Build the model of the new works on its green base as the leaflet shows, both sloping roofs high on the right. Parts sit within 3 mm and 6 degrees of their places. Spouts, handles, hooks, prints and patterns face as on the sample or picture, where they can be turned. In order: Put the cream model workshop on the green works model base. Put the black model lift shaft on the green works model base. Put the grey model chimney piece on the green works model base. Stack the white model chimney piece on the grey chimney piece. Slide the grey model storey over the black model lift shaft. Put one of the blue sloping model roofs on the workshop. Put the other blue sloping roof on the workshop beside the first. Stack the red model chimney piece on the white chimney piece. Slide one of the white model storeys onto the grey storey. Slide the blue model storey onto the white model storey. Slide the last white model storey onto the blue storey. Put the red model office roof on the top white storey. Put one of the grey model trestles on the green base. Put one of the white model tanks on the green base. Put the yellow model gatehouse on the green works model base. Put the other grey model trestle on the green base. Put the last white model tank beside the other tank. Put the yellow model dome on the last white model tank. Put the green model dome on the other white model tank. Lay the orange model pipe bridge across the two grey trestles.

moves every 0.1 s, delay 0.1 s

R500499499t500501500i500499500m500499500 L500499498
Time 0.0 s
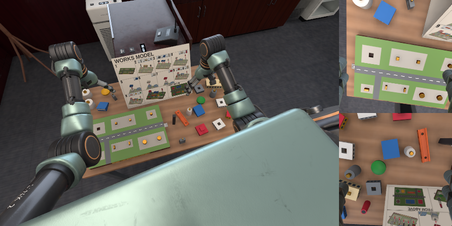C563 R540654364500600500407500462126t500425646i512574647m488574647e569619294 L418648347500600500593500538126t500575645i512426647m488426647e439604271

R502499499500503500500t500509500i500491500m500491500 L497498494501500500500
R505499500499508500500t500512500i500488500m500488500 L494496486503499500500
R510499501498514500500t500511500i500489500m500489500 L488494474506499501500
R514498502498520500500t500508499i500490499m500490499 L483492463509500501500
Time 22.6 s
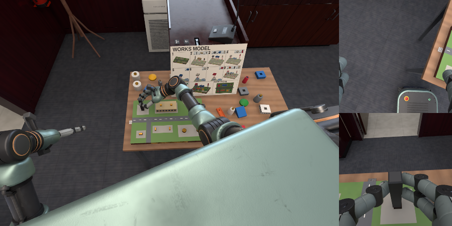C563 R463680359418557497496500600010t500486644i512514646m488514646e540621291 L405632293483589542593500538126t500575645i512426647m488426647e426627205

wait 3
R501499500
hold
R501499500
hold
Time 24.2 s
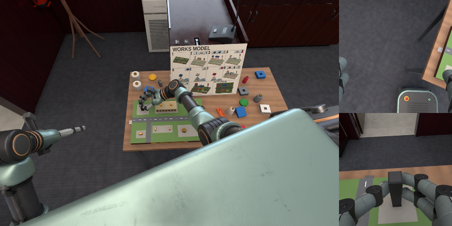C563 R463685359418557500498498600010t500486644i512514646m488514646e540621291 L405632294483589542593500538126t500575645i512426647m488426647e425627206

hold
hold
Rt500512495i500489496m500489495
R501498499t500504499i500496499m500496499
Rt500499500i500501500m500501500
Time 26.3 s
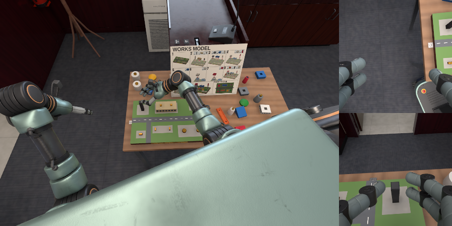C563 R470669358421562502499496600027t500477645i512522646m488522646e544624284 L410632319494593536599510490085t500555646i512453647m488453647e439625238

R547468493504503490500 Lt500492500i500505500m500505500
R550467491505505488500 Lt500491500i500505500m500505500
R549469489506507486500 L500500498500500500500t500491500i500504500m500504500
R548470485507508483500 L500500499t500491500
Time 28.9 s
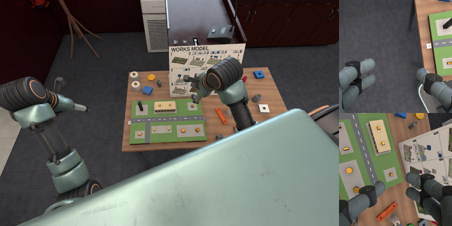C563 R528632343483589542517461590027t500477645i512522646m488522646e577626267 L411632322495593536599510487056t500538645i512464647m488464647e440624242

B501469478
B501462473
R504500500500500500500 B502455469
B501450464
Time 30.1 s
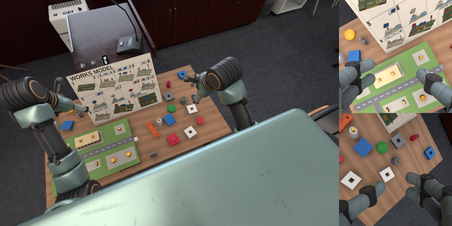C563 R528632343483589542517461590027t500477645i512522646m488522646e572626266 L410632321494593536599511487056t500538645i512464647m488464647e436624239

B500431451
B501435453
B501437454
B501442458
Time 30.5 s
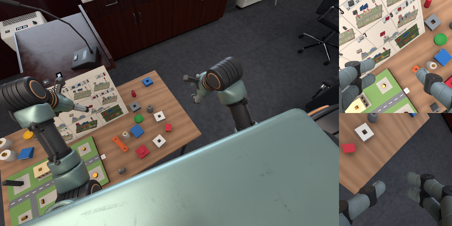C563 R527633343483589542517461590027t500477645i512522646m488522646e572626265 L410632321494593536599511487056t500538645i512464647m488464647e436624239

B501447462
B501452465
B501459470
B501464474
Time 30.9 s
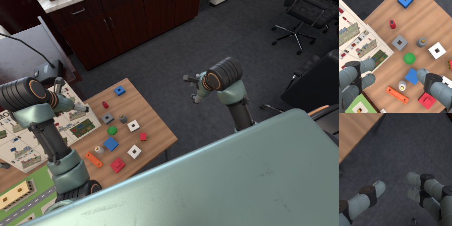C563 R527633343483589542517461590027t500477645i512522646m488522646e572626265 L410632321494593536599511487056t500538645i512464647m488464647e437624239

B501471479
B501479485
B500487490
hold
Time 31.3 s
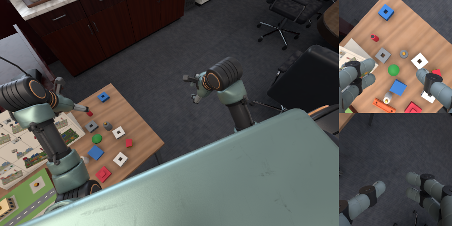C563 R527633343482589542518461590027t500477645i512522646m488522646e574626265 L410632321494593536599511488056t500538645i512464647m488464647e438624241

hold
hold
hold
hold
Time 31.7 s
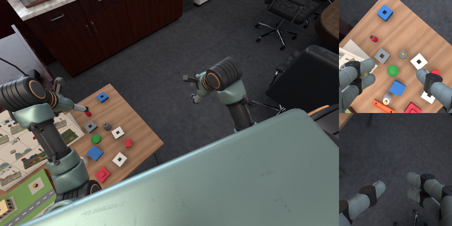C563 R528632343483589542517461590027t500477645i512522646m488522646e576626266 L410632322494593536599511488056t500538645i512464647m488464647e440624242

hold
hold
hold
hold
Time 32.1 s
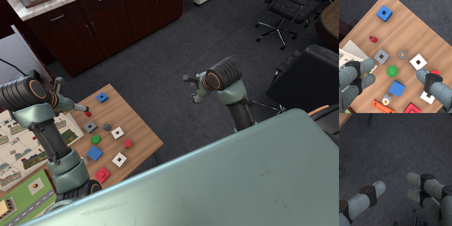C563 R527633343483589542517461590027t500477645i512522646m488522646e576626266 L410632322494593536599511487056t500538645i512464647m488464647e439624242

L500508500498501500500t500497500i500502500m500502500
L501518503495502499500t500496500i500503500m500503500
L502529508491504498500t500497500i500502500m500502500
L503539512488505498500t500495499i500504499m500504499
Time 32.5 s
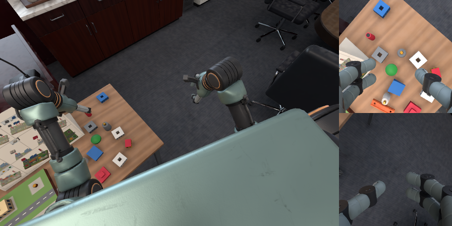C563 R528632343483589542517461590027t500477645i512522646m488522646e576626266 L411636323496595532598510486053t500536645i512465647m488465647e440624243

L503548514486506498500t500499500i500501500m500501500
L503553514487506499500t500501500
L503555512489506500500
L503555509491505500500t500501500
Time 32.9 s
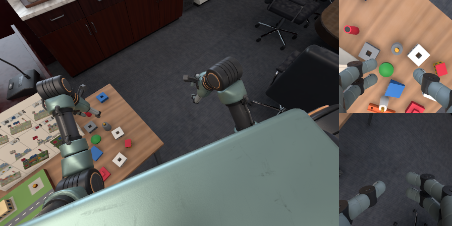C563 R528632343483589542517461590027t500477645i512522646m488522646e576626266 L412657328500599513597503476049t500533645i512467646m488467646e440621249

L503551506494503500500
L502545503496503500500
L501531501498502501500
L500520499499501501500
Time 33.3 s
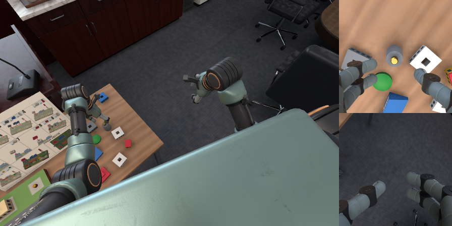C563 R528632343483589542517461590027t500477645i512522646m488522646e576626266 L413682331501600501595500469050t500534645i512467647m488467647e438617255

L501509499
hold
L500499499
hold
L500500499
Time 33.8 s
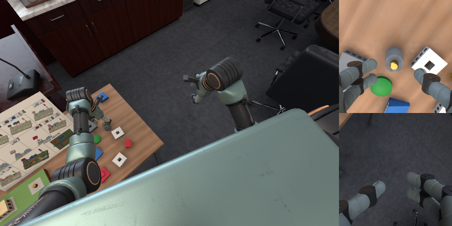C563 R528632343483589542517461590027t500477645i512522646m488522646e576626266 L413686332500600500595500469050t500534645i512467647m488467647e437617256

L500507499
L499516499t500496500i500504500m500504500
L499523499t500489500i500512500m500512500
L500527499t500488500i500512500m500512500
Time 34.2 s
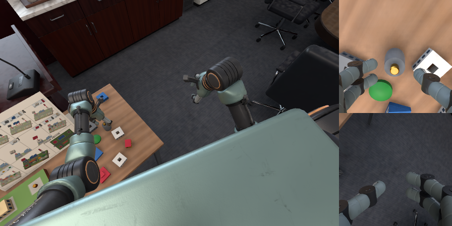C563 R528632343483589542517461590027t500477645i512522646m488522646e576626266 L413690332500600500595500469049t500534645i512468647m488468647e437616257

L500523499t500498500i500502500m500502500
L499515499t500490497i500508498m500508498
L500508499t500497499i500502499m500503499
Lt500489497i500509498m500509498
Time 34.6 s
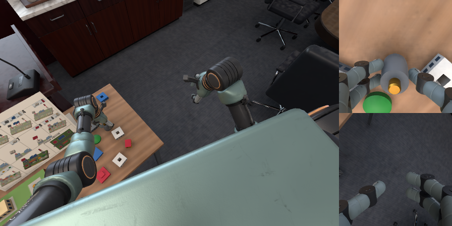C563 R528632343483589542517461590027t500477645i512522646m488522646e576626266 L413700332500600500595500469032t500525645i512476647m488476647e435614260

Lt500482494i500515496m500515496
Lt500476491i500519494m500519494
Lt500477491
Lt500479492i500517495m500517495
L500499497t500481493i500515495m500516495
L500495497
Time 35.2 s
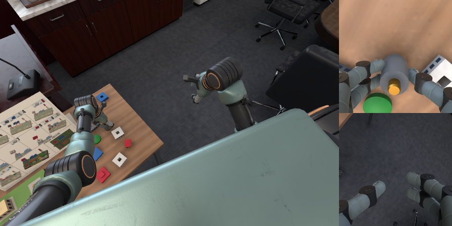C563 R528632343483589542517461590027t500477645i512522646m488522646e576626266 L413700332500600500595500469028t500523645i512478646m488478646e434614260

L498489497t500482493i500514495m500515495
L491484493500499500500t500482494
L483483486t500483494i500514496m500514496
L472481476499500500500
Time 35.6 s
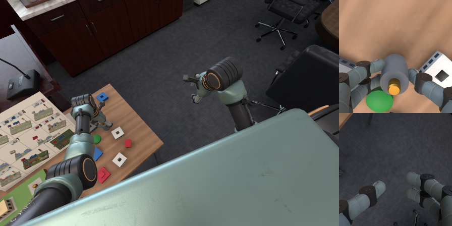C563 R528632343483589542517461590027t500477645i512522646m488522646e576626266 L411696330500600500595500469028t500523645i512478646m488478646e435616257

L463479467499500500500i500513496
L458481459
L456485455499500500500
L456489451
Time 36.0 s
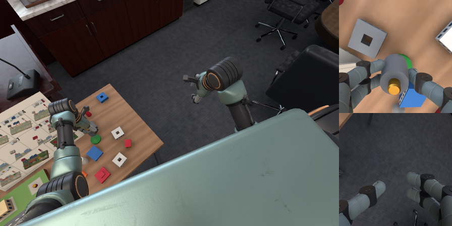C563 R528632343483589542517461590027t500477645i512522646m488522646e576626266 L396688317500600499595500470028t500523645i512478646m488478646e428621245

L460493451499500500500
L460497449
L460500449
L461502450t500484495
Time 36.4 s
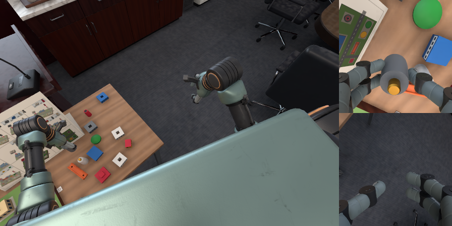C563 R528632343483589542517461590027t500477645i512522646m488522646e576626266 L377685296500600498595500470028t500523645i512478646m488478646e413622226

L460504448
L460504450m500513496
L460504451501501500500
L463504456
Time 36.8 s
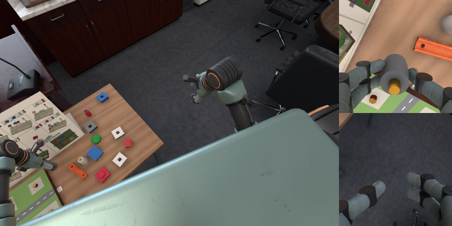C563 R528632343483589542517461590027t500477645i512522646m488522646e576626266 L362687277500600498595500470029t500524645i512478646m488478646e400616207

L467503463501500500500
L476503474
L486503484501500500500
L495502493
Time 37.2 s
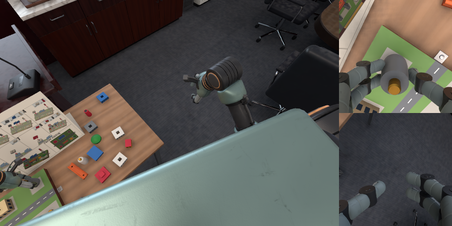C563 R528632343483589542517461590027t500477645i512522646m488522646e577626267 L345689258500600500595500469029t500524645i512478646m488478646e391607198

hold
hold
Lt500485495i500512496m500512496
hold
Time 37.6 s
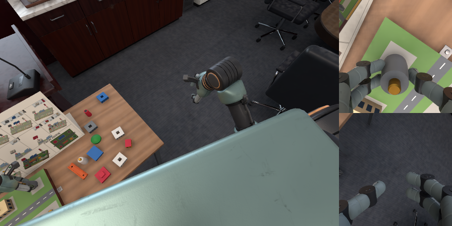C563 R528632343483589542517461590027t500477645i512522646m488522646e576626266 L343690256500600500595500469029t500524645i512478646m488478646e390606197

hold
hold
L502498500
hold
hold
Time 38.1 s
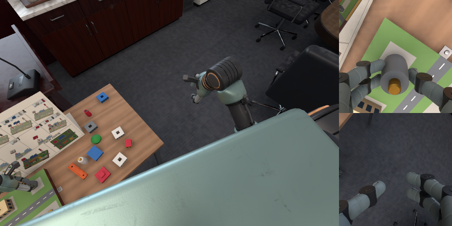C563 R528632343483589542517461590027t500477645i512522646m488522646e576626266 L344690257500600500595500469029t500524645i512478646m488478646e391606197

hold
L501501499
L501503499
L501505499
L501505499
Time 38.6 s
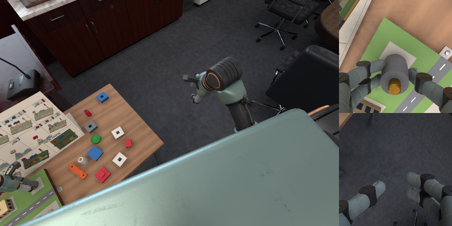C563 R528632343483589542517461590027t500477645i512522646m488522646e576626266 L344691256500600500595500469029t500524645i512478646m488478646e391607197

L502506499
L502506499499500500500
L501503500
hold
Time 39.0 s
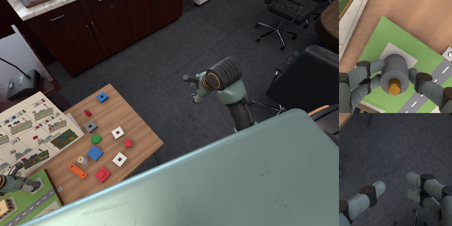C563 R528632343483589542517461590027t500477645i512522646m488522646e576626267 L344694256500600500595500469029t500524645i512478646m488478646e392608199

hold
Lt500488496i500509497m500510497
L501498499t500496499i500503499m500503499
Lt500501500i500499500m500499500
Lt500502500i500498500m500498500
Lt500503500i500497500m500497500
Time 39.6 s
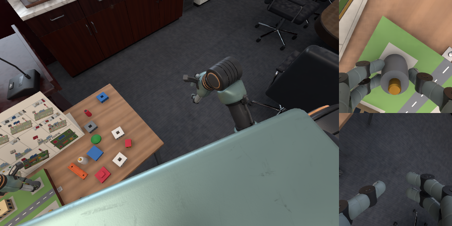C563 R528632343483589542517461590027t500477645i512522646m488522646e576626266 L344694256500600499595500469031t500525645i512477646m488477647e392608199

Lt500504500i500496500m500496500
Lt500508500i500492500m500492500
Lt500506500
hold
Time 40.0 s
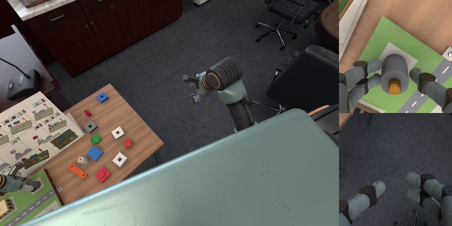C563 R528632343483589542517461590027t500477645i512522646m488522646e576626266 L344694256500600499595500469040t500529645i512473647m488472647e392608199

L501497499m500498500
L501489499
L501480500
L501474500
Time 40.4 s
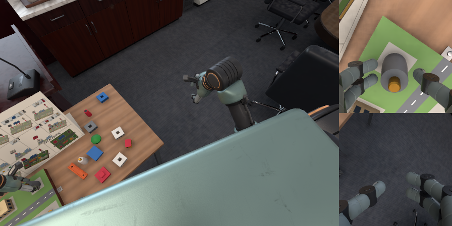C563 R528632343483589542517461590027t500477645i512522646m488522646e576626266 L344692256500600499595500469048t500533645i512468647m488468647e392608198

L502473500
L506479503501501500500
L512484508501504500500
L525487516500508499500
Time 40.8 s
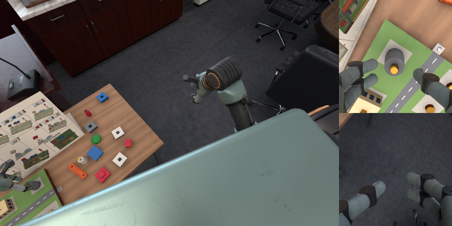C563 R528632343483589542517461590027t500477645i512522646m488522646e576626267 L345682257500600500595500468048t500533645i512468647m488468647e388602193

L537489524500511499500
L547496529500516499500
L553503530499520499500
L556508530499520499500t500496500i500503500m500503500
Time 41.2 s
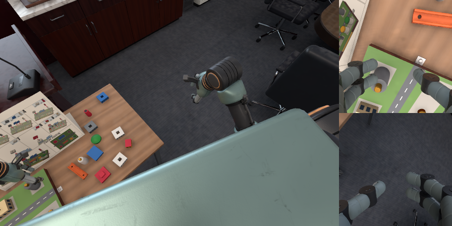C563 R528632343483589542517461590027t500477645i512522646m488522646e576626267 L359678267501600500588499452048t500533645i512468647m488468647e393608196

L555511529500518500500t500498500i500502500m500502500
L549510526501513500500t500496499i500503499m500504499
L543509523501510500500t500501500i500501500m500501500
L530508516501507501500t500501500
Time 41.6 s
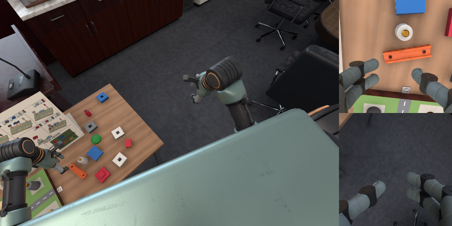C563 R528632343483589542517461590027t500477645i512522646m488522646e576626266 L383683279501600499572499431044t500531645i512470646m488470647e412622206

L518506509501504501500
L509503504
hold
hold
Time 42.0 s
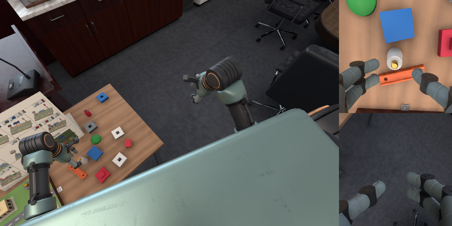C563 R528632343483589542517461590027t500477645i512522646m488522646e576626266 L392685285500600500567500426044t500531645i512470647m488470647e421626210

hold
hold
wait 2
L500500499
hold
